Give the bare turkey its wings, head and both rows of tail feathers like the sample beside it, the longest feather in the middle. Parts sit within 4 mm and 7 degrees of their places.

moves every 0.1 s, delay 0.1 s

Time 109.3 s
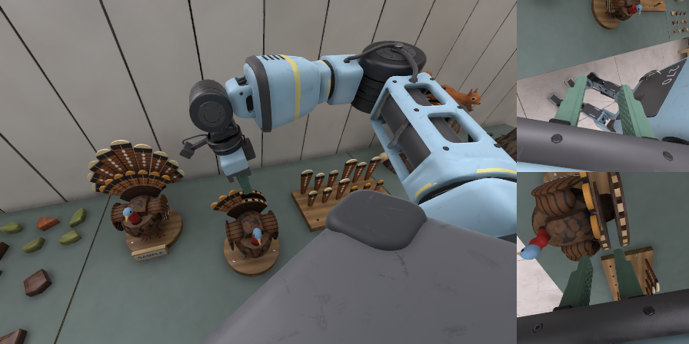C542 R496591335523597507471500596026e563531343 L411545234554569548584450478038e380555148 E460542

R551516512499500503500
R551517512499500503500
R551517512499500503500
R551517512499500503500
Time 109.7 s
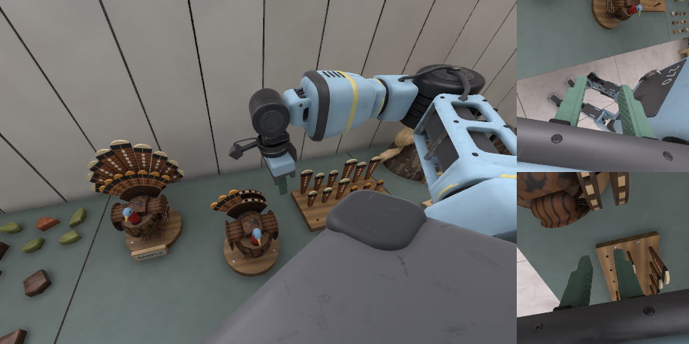C542 R515597340518598505471501596026e582537339 L411545234554569548584450478038e380555148 E460542

R551517512500500504500
R551518512500500504500
R552517512499500503500
R551517512499500503500
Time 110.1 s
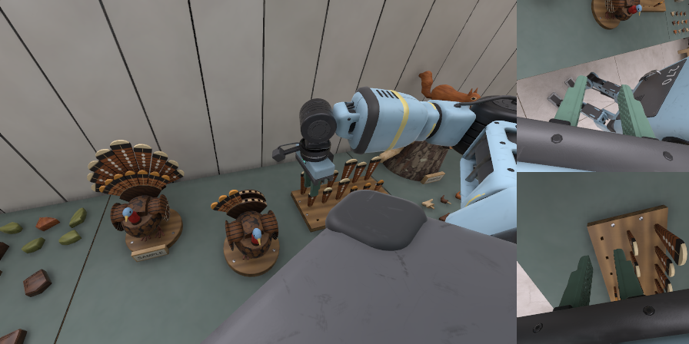C542 R540606346512599503471500596026e610548322 L411545234554569548584450478038e380555148 E460542

R551517512499500503500e533517459
R551517512499500503500e529517460
R550517512499500504500e524515462
R550518512500500504500e519511465
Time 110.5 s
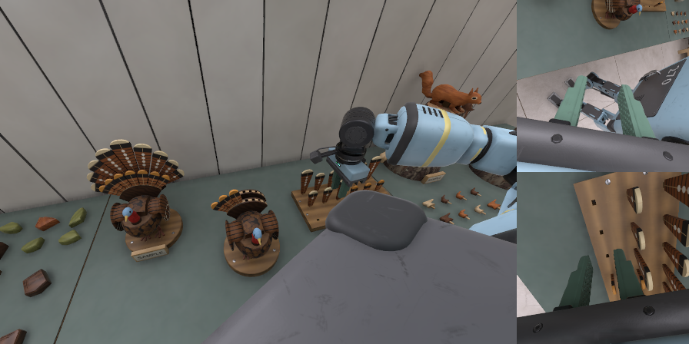C542 R559612351507600502471501596026e621553309 L411544234554569548584450478038e380555148 E460542

R548519511499500503500e515508471
R543519510499500502500e509506478
R536519508500500502500
R525520506
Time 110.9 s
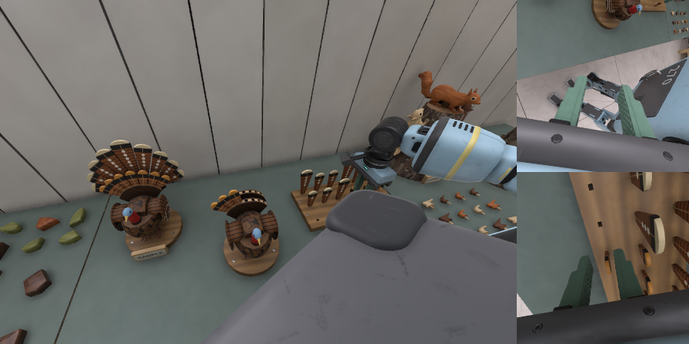C542 R579620356502600500471501596026e628557297 L411545234554569548584450478038e380555148 E460542

R514520504500500501500
R505518502
R501516500
R500510500
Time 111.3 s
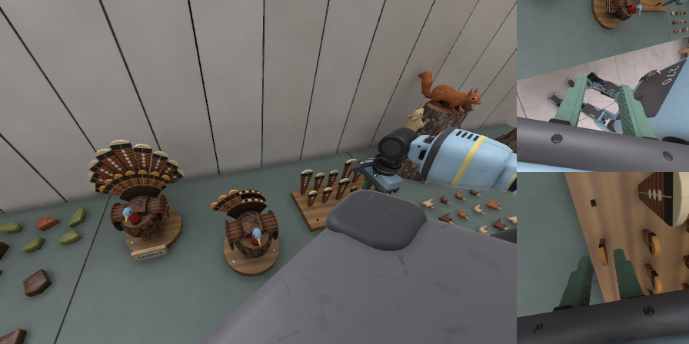C542 R587629358500600500471500596026e629557295 L411545234554569548584450478038e380555148 E460542

R500504500
hold
hold
R500500500500500500474
hold
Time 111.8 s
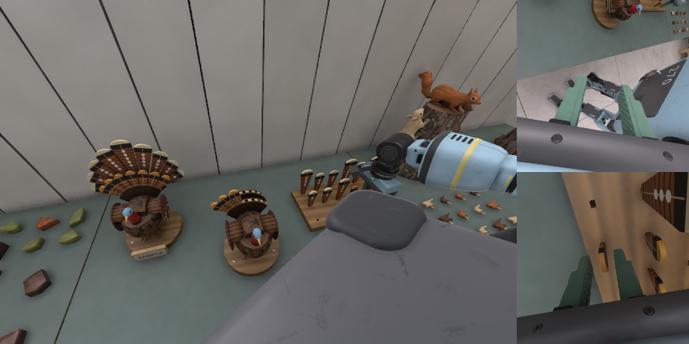C542 R587631358500600500471500596026e628557295 L411545234554569548584450478038e380555148 E460542

hold
hold
hold
hold
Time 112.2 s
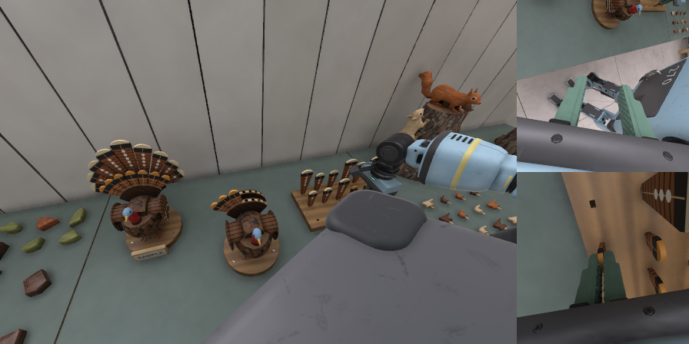C542 R587631358500600500471500596005e628557295 L411545234554569548584450478038e380555148 E460542

R500499500
R500494500e500503498
R499488500e501503497
R496483499e501501498
R492481498e501500500
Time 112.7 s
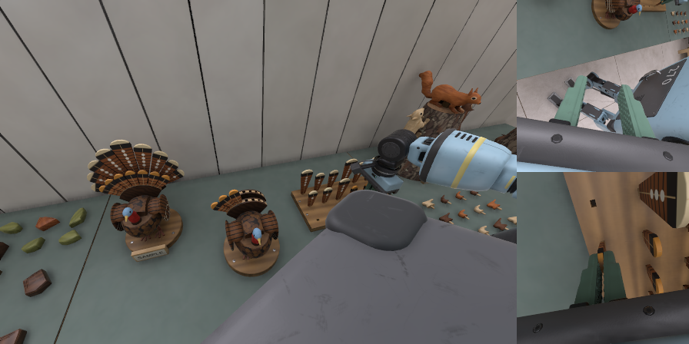C542 R586627358500600500471500596005e629558294 L411545234554569548584450478038e380555148 E460542

R480479496
R468478493
R458477490
R453478489
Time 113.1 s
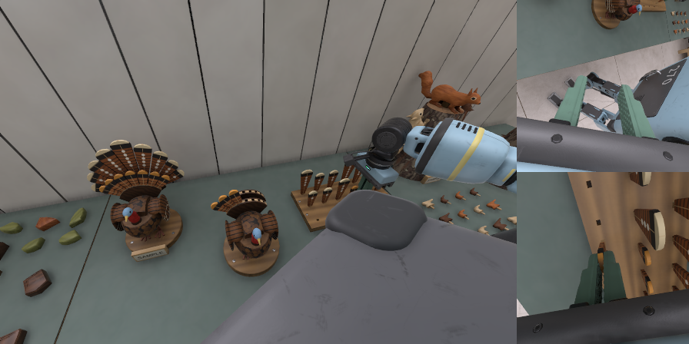C542 R574617355500600500471500596005e627556299 L411545234554570548584450478038e380555148 E460542

R451479489e485495527
R451480489e484494529
R451479489e481490531
R451479489
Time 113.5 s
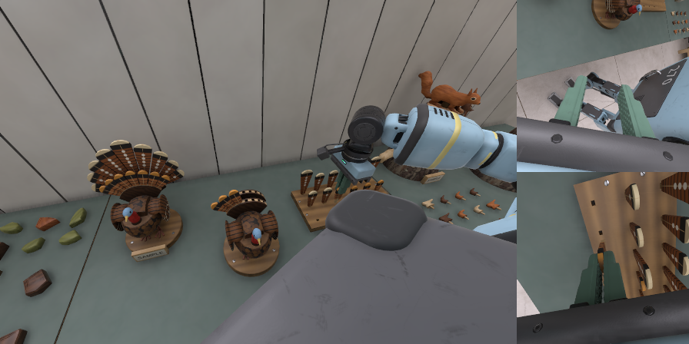C542 R553608349500600500471500596005e620553311 L411545234554570548584450478038e380555148 E460542

R452479489
R451480489
R451480489
R452480489499500500500
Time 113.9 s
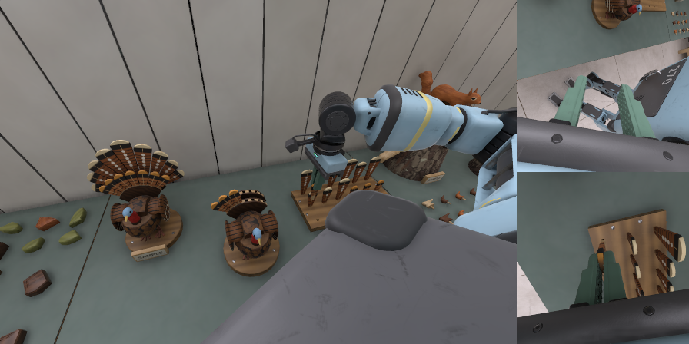C542 R534600345500600500471500596005e611547322 L411545234554570548584450478038e380555148 E460542

R452480489e460478529
R451480489e457476526
R451480489e456476522
R452481488
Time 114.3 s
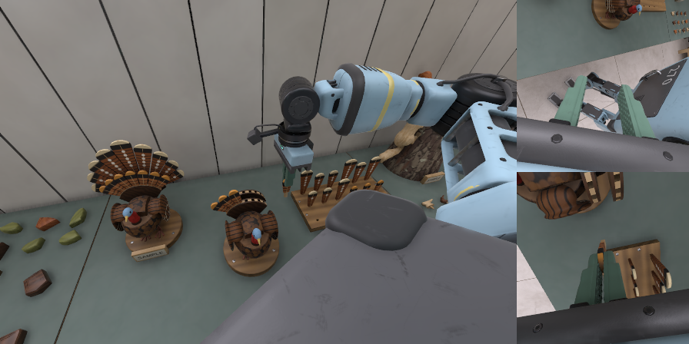C542 R511591339501600499471501596005e588536337 L411545234554570548584450478038e380555148 E460542

R456483489
R461487490
R468492493
R476497495
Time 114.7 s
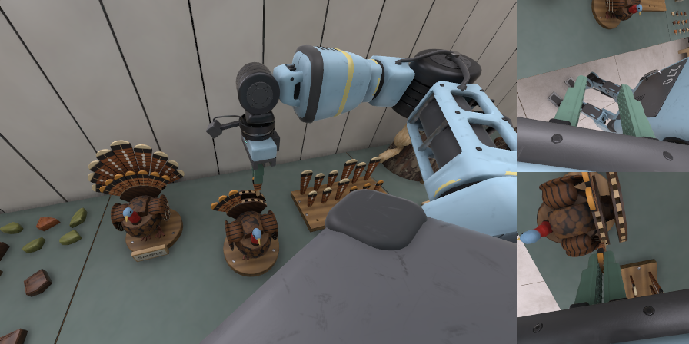C542 R494585335501600500471501596005e570530342 L410545234554570548584450478038e380555148 E460542

R485503496
R493507498
R498507500
hold
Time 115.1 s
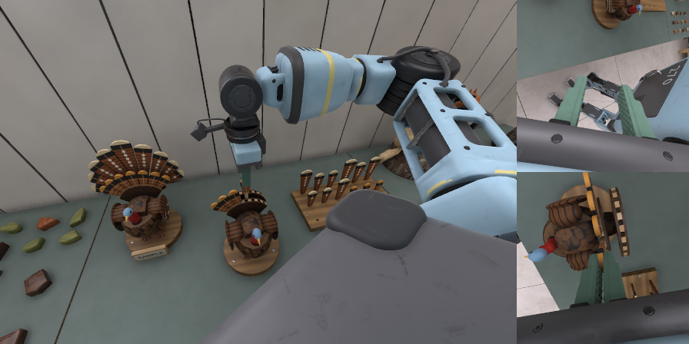C542 R489587334501600500471501596005e566530343 L410545234554569548584450478038e380555148 E460542

R500501500
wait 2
R500502500
R500503499499500500500
R500504499
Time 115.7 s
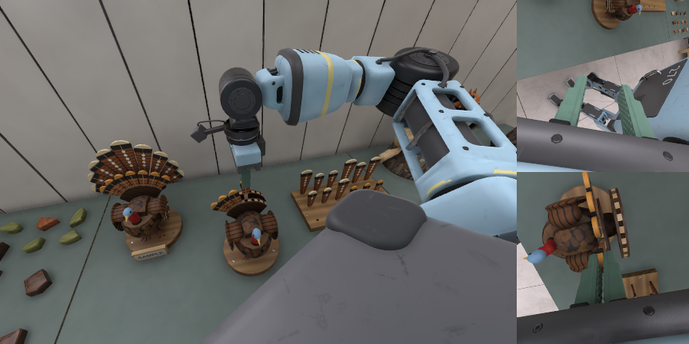C542 R489588334501600500471501596005e566530343 L410545234554569548584450478038e380555148 E460542

R500504500
R500504500
R500504500
hold
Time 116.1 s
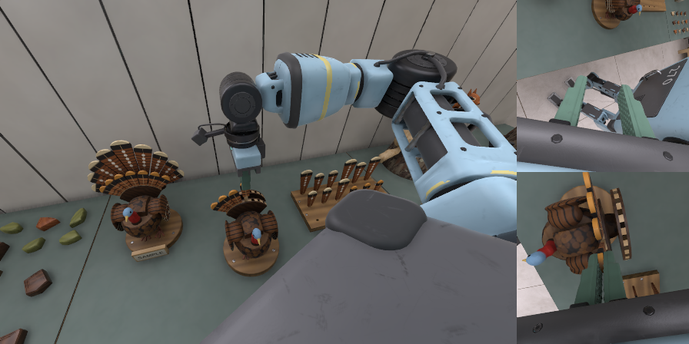C542 R489589333501600499471502596005e566531343 L410545234554569548584450478038e380555148 E460542

R500501500
hold
hold
R500505500e500499500
R500509500e500499500
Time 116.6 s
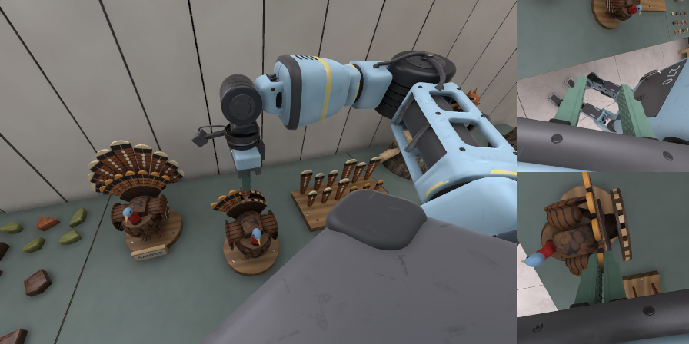C542 R489590333501600499471501596005e566532343 L410545234554569548584450478038e380555148 E460542

R500509500
R500507500500500500512
hold
hold
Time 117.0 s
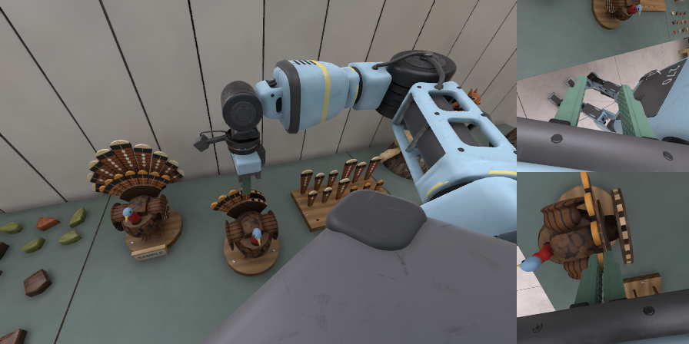C542 R490594333501600498471502596016e566532343 L411545234554569548584450478038e380555148 E460542

hold
hold
hold
R500495500
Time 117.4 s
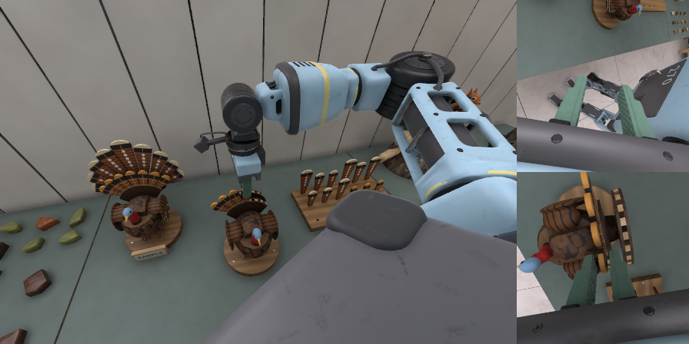C542 R490594333501600499471502596017e566532343 L411545234554569548584450478038e380555148 E460542

R500489500
R502485501
R506485502500500500504
R516489507
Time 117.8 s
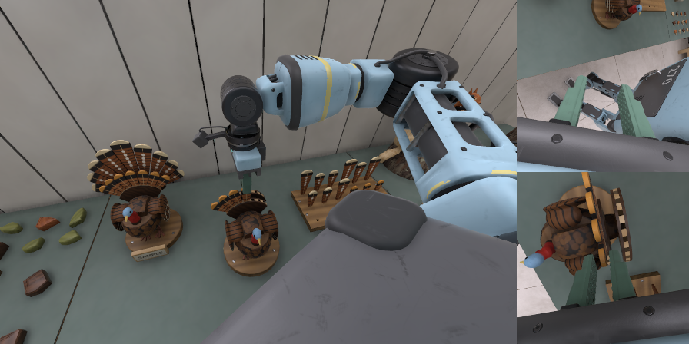C542 R490589334501600499471501596018e567530342 L411545234554569548584450478038e380555148 E460542

R527496511500500500505
R539503515
R546508518
R548511519e544514484
